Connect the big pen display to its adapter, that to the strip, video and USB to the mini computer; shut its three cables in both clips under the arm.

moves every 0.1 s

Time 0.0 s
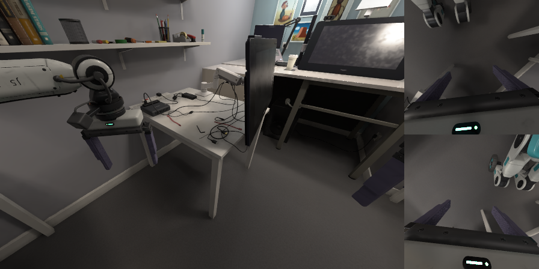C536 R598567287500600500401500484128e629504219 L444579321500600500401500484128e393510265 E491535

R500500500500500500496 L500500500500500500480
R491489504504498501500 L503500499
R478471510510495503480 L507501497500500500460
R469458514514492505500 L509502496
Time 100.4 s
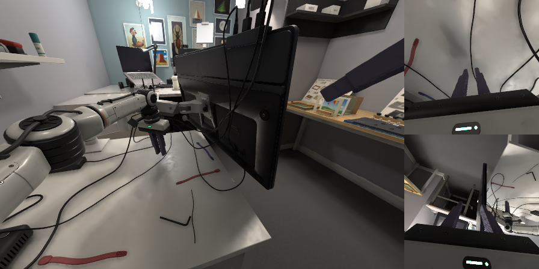C526 R561507310488566574407518469056e611485202 L449589382505599512406500534022e428528301 E507526

hold
L499512502500499501497
L500523503
L500522503
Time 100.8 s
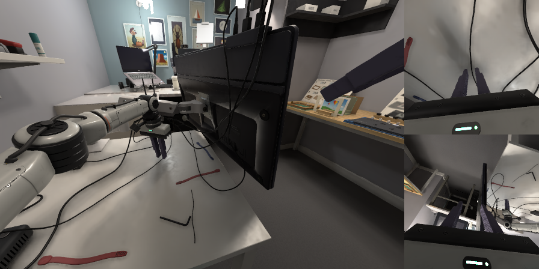C526 R561507310488566574407518469056e611485202 L449595382503599511405500533019e429531302 E507526

L500513502
L500506500
L500502500
hold
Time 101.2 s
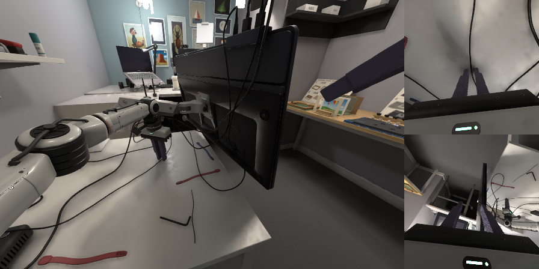C526 R561507310488566574407518469056e611485202 L449597383504599512405500533019e429533302 E507526

L500500500500500500481
hold
hold
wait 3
L500487501506502503500
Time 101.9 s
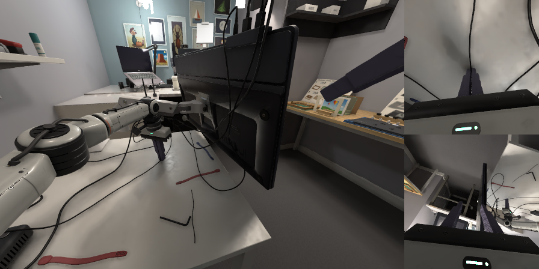C526 R561507310488566574407518469056e611485202 L449597383504599512405500533003e429533302 E507526

L500474503512503505500e468473490
L500470504517504508500
L501474504519505510500
L502474505522505511500
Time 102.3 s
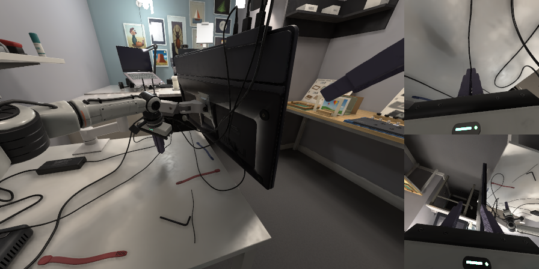C526 R561507310488566574407518469056e611485202 L449586384493593535409480536003e415521296 E507526

L502472505524505513500
L502471505524505515500
L503470506524505516500
L503470507525504517500
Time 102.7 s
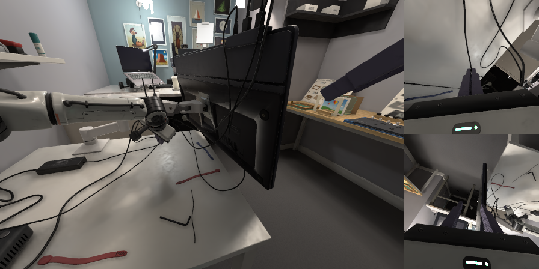C526 R561507310488566574407518469056e611485202 L450573387479571567419448529003e410512291 E507526

L502470507525504518500
L502470506524503518500e508499503
L502469506524501518500e507511508
L502469507525500519500e510516511
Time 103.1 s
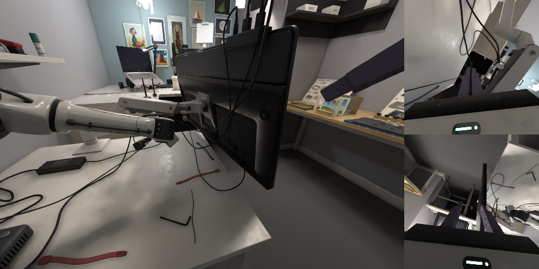C526 R561507310488566574407518469056e611485202 L451562389469539586436424511003e413512292 E507526

L502469507525500519500e511518511
L501477504518500514500e509514508
L500490502508500507500
hold
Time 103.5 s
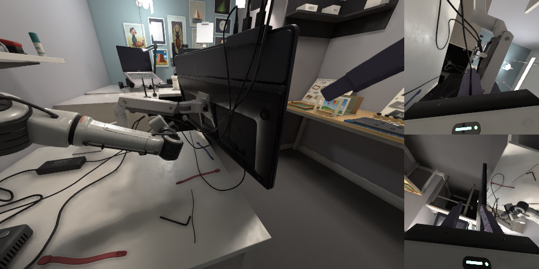C526 R561507310488566574407518469056e611485202 L451550391464504593455412486003e416517295 E507526

hold
L500501500500499500500
hold
L500500500
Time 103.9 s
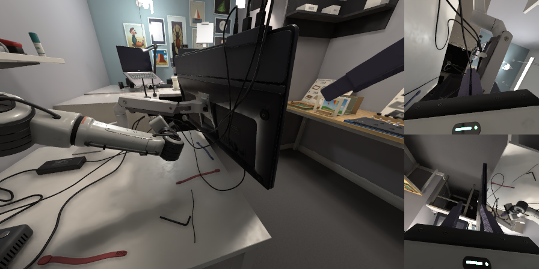C526 R561507310488566574407518469056e611485202 L451551391463504593456412486003e416517296 E507526

hold
hold
hold
L494499502501500499500
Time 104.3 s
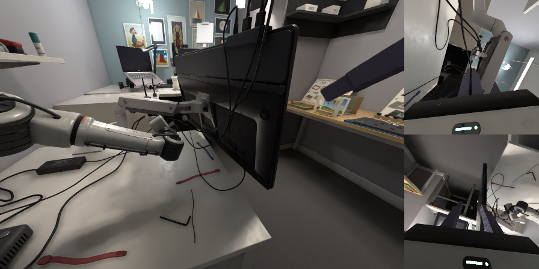C526 R561507310488566574407518469056e611485202 L451551391463504593456412486003e416517296 E507526

L488498503e487506498
L484498503e483509497
L485498504e484506496
L488499506
